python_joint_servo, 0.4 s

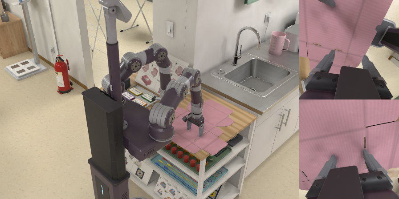R joints -16 69 9 82 0 20 16, 478 -68 15, 0 0 -100, 0 -100 0, 85. L joints -15 47 24 104 0 5 -69, 387 102 63, 1 0 -100, -99 -10 -1, 87. Torso joints 822. Base. Camera -846 -1092 1393, 56 61 -57, 73 -68 -1
right.servo_j([-0.282, 1.204, 0.158, 1.432, -0.002, 0.348, 0.282])
right.gripper.move(0.085)
left.servo_j([-0.259, 0.817, 0.425, 1.807, 0.005, 0.085, -1.212])
left.gripper.move(0.087)
torso.move(0.822)
base.move(0.000, 0.000, 0.000)

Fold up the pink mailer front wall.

right.servo_j([-0.281, 1.215, 0.158, 1.424, -0.003, 0.349, 0.283])
left.servo_j([-0.324, 0.751, 0.562, 1.961, -0.101, -0.339, -1.135])
left.gripper.move(0.094)
